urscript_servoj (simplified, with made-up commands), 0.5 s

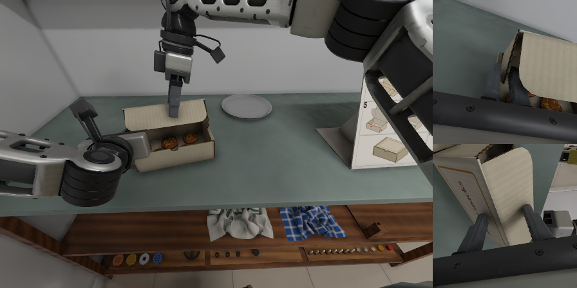R joints 113 12 -105 65 -51 84 -41, 498 0 164, -11 25 -96, -99 -3 10, 56. L joints 111 31 -125 132 -161 86 119, 490 114 108, 94 1 -35, 1 -100 0, 13. Torso joints 346. Base. Camera 121 -19 366, 72 -17 -67, -23 -97 0
right: servoj([1.9745, 0.2026, -1.8298, 1.1321, -0.8937, 1.4627, -0.7195])
right: rq_move(126)
left: servoj([1.9350, 0.5458, -2.1785, 2.3022, -2.8094, 1.4935, 2.0834])
left: rq_move(224)
set_torso([0.346])
set_base([0.000, 0.000, 0.0000])

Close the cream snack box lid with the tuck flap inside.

right: servoj([1.9755, 0.2008, -1.8287, 1.1275, -0.8925, 1.4661, -0.7207])
left: servoj([2.1579, 0.7919, -2.0457, 2.3350, -2.1588, 1.2565, 1.7069])
left: rq_move(185)
set_torso([0.344])
set_base([0.000, 0.000, -0.0001])
